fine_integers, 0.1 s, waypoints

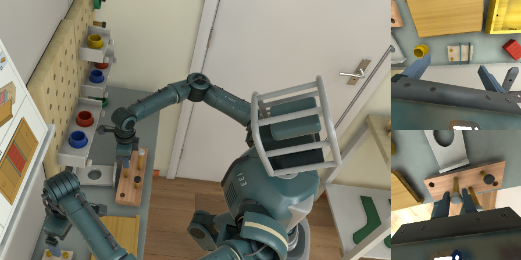R 502 -29 124, -9 -1 -100, 27 -96 -2, 28. L 511 328 243, 0 0 -100, 0 100 0, 110. Base. Camera 228 693 1133, 6 -69 -72, -94 -28 18
50181,-2938,12371,-31054,-4227,1478,2836,51080,32834,24302,1,-31415,8,11000,0,0,0

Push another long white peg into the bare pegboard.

50185,-2907,12420,-31045,-4223,1469,140,51156,32798,24337,0,-31415,8,11000,24,-6,0
